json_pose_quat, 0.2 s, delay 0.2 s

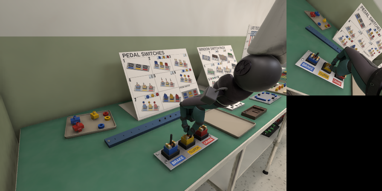R 363 -215 65, 7 -3 -100, 92 -38 8, 0, tips 16 37 124, 17 53 126, 7 44 66, -10 42 59, -22 40 53. Base. Camera 265 191 330, 50 -78 -36, -84 -54 0
{"arm": {"position": [0.363, -0.215, 0.065], "rotation": [0.034, 0.829, 0.558, 0.021], "gripper": 0.000, "thumb": [0.016, 0.037, 0.124], "index": [0.017, 0.053, 0.126], "middle": [0.007, 0.044, 0.066], "ring": [-0.010, 0.042, 0.059], "little": [-0.022, 0.040, 0.053]}, "base": [0.000, 0.000, 0.000]}

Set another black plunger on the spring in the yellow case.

{"arm": {"position": [0.363, -0.215, 0.064], "thumb": [0.016, 0.041, 0.122], "index": [0.017, 0.049, 0.124], "ring": [-0.011, 0.042, 0.059]}}
